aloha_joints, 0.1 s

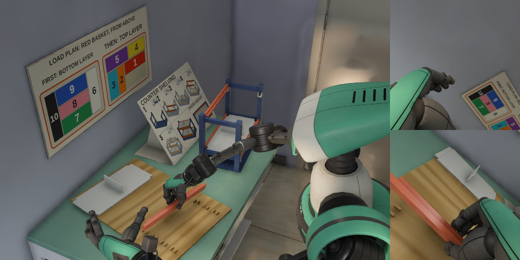R joints 54 49 -54 119 29 -97 78, 507 -196 879, 1 -1 -100, 90 -43 1, 7, tips 15 34 124, 21 58 125, 4 54 125, -13 55 121, -28 53 109. L joints 39 24 9 109 76 -64 66, 573 186 1191, 17 -98 5, -98 -17 6, 96, tips 15 12 123, 21 -106 124, 4 -106 125, -13 -107 122, -28 -104 102. Torso joints 229. Base. Camera 314 899 1886, 9 -84 -54, -99 -10 -2
[0.680, 0.418, 0.161, 1.898, 1.327, -1.109, 1.143, 1.00, 0.015, 0.012, 0.123, 0.021, -0.106, 0.124, 0.004, -0.106, 0.125, -0.013, -0.107, 0.122, -0.028, -0.104, 0.102, 0.950, 0.856, -0.949, 2.081, 0.498, -1.684, 1.353, 0.07, 0.015, 0.034, 0.124, 0.021, 0.058, 0.125, 0.004, 0.054, 0.125, -0.013, 0.055, 0.121, -0.028, 0.053, 0.109, 0.229, 0.000, 0.000, 0.000]

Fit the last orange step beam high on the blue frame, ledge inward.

[0.679, 0.418, 0.161, 1.900, 1.327, -1.110, 1.145, 1.00, 0.015, 0.012, 0.123, 0.021, -0.106, 0.124, 0.004, -0.106, 0.125, -0.013, -0.107, 0.122, -0.028, -0.104, 0.102, 0.950, 0.895, -0.930, 2.117, 0.516, -1.685, 1.336, 0.00, 0.015, 0.046, 0.120, 0.021, 0.052, 0.123, 0.005, 0.051, 0.124, -0.013, 0.053, 0.121, -0.028, 0.054, 0.109, 0.229, 0.000, 0.000, 0.000]
